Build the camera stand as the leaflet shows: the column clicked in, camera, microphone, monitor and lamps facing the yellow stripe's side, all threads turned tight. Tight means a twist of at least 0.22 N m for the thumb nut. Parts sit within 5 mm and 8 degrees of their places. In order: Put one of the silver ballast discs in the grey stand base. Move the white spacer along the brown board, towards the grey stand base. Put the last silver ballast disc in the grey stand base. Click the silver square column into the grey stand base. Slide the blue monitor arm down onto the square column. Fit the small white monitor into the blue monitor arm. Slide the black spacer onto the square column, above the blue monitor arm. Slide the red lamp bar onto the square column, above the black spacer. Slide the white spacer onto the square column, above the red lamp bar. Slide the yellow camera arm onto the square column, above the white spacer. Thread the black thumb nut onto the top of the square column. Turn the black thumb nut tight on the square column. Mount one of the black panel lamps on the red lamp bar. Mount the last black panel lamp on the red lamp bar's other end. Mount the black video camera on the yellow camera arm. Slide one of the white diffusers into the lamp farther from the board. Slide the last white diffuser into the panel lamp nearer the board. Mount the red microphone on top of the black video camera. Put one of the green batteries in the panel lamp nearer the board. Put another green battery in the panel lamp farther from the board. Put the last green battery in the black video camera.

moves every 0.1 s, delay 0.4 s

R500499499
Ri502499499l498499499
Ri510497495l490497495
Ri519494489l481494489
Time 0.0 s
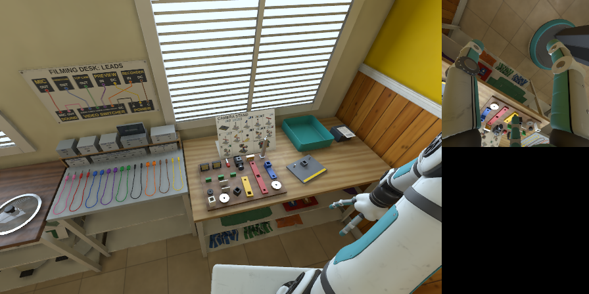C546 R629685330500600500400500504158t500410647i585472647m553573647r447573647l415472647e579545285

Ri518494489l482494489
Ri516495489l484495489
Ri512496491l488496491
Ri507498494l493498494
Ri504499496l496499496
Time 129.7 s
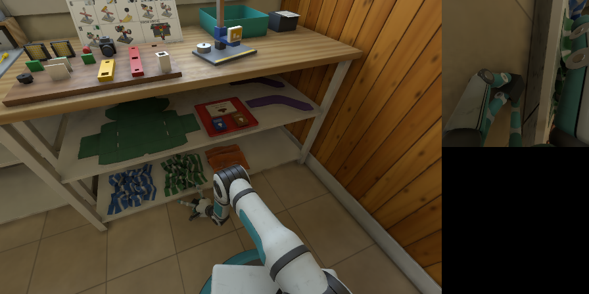C546 R462764391442556560546462580095t500474647i612464629m568595630r486520649l490497647e507630335

Rt500510496
R501499500
R506498498
R513496495
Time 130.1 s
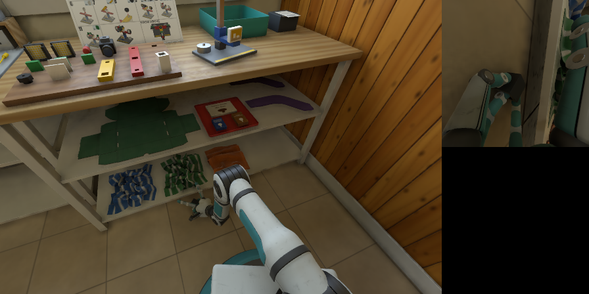C546 R462764391442556560546462580094t500474647i612464629m568595630r488519650l490497647e507630335

R519495492
R523496491
R525495489
R525493488
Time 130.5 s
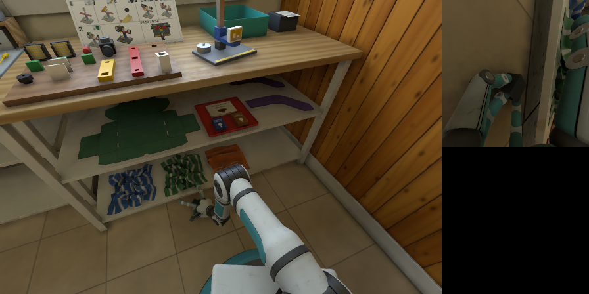C546 R463764390442556560546462580094t500476647i612464629m568595630r488520650l490497647e508629335

R524491486
R522488485
R519485484
R517484484
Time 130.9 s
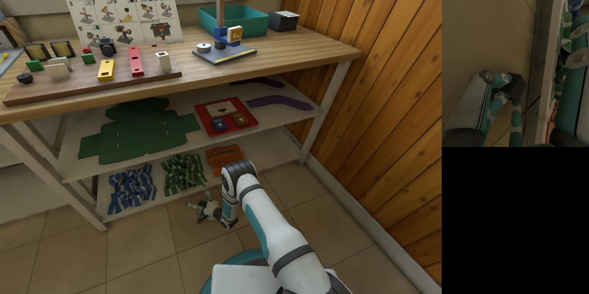C546 R474762386442556560546462580094t500476647i612464629m568595630r488520650l490498647e513627338

R516485485
R513487487
R509490490
R506492494
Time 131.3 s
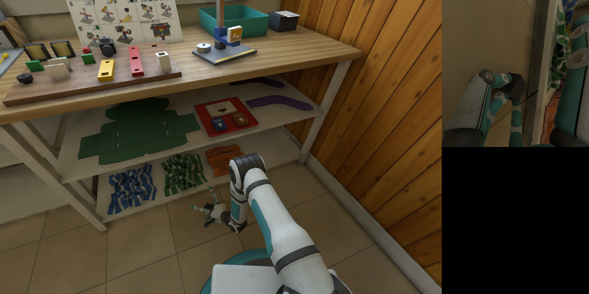C546 R483757379442556560546461580094t500476647i612464629m568595630r488520650l490498647e519621340

R504496497
hold
hold
hold
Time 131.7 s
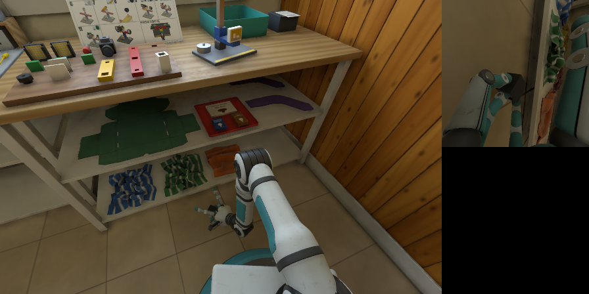C546 R488752374442556560546461580094t500476647i612464629m568595630r488520650l490498647e523616341

Rt500500499i495501503m496494505r503491495
Ri484505511m491486511r503490495
Ri484505511m491486511
Rt500505498i484505510m490486510
Rt500509497i483506509m489486508
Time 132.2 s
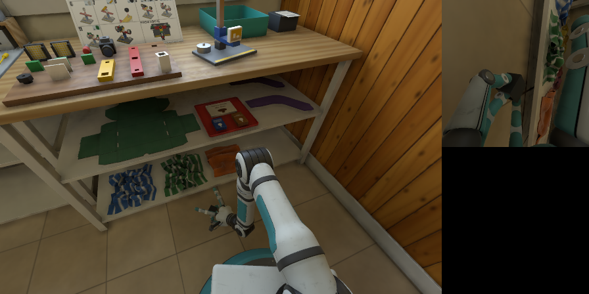C546 R489752374442556560546462580094t500476647i612464629m568595630r488520650l490498647e524615341

Rt500512496i483506508m489485508r503492496l501500500
Rt500515495i483506507m489485506
Rt500516494i482506505m489485505
Ri482506504m489485504
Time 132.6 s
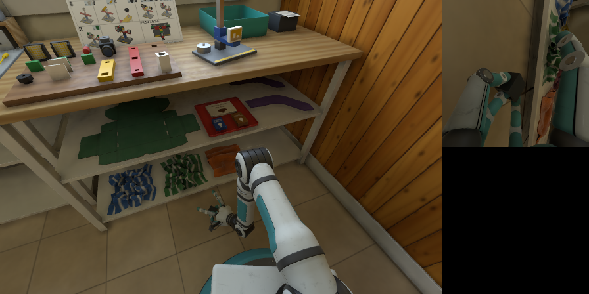C546 R489752374442556560546462580082t500472647i594469641m558579642r489517648l490497647e524615341

Ri482506503m489485503l500499500
hold
hold
R509495502496504499500
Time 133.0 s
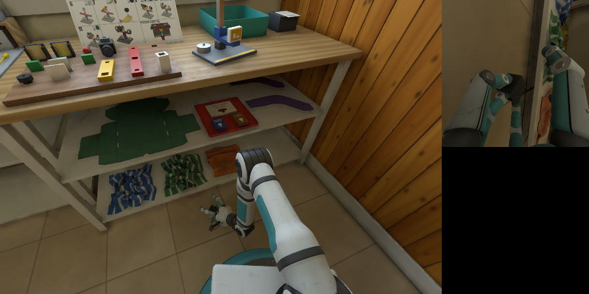C546 R489752374442556560546462580066t500478646i574476649m545561650r487521649l491498647e524615341

R519491505493508498500
R526491509491511497500
R531494511489513496500
R538495514487516497500
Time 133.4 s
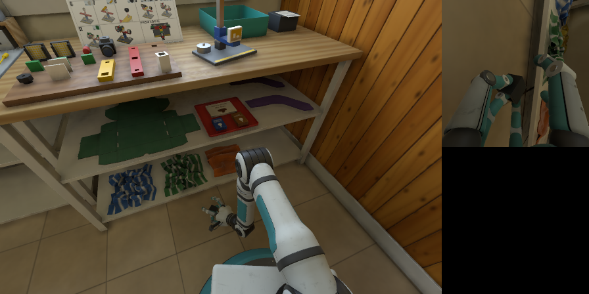C546 R489752374443556560546462580056t500478646i559481652m536549652r486522650l491498647e524615341

R542495514486518497500
R547495513485521497500
R551495512484524497500
R554494510483526498500
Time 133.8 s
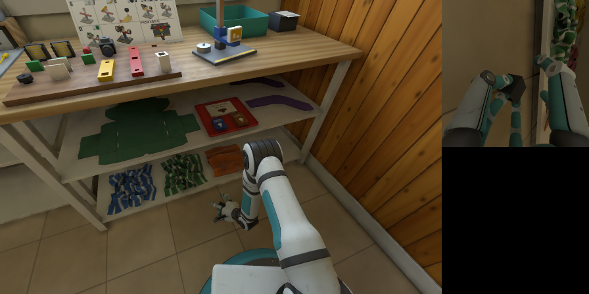C546 R500749377454566560557470577056t500478646i559481652m535549652r486522650l491498647e528606341

R556492508483528499500
R557489504483531499500
R556487501483532500500
R553485497483533502500
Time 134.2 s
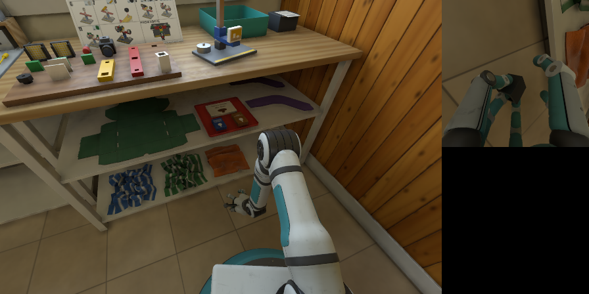C546 R524748383478582552581485557056t500478646i559481652m535549652r486522650l491498647e537596340

R551483494483534503500
R547479491483534504500
R543476489483533505500
R540473488483533505500
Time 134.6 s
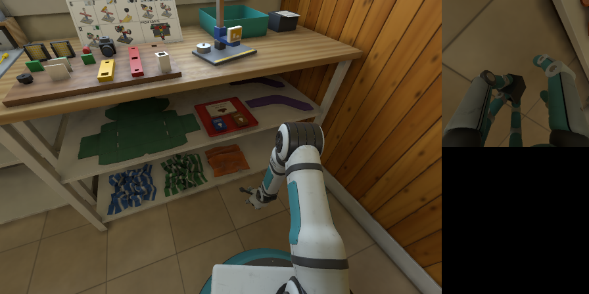C546 R546745384496593538597495523056t500478646i559481652m535549652r486522650l491498647e548587337

R534472487483533505500
R528470487485531506500
R523468487486529507500
R519466488486528507500
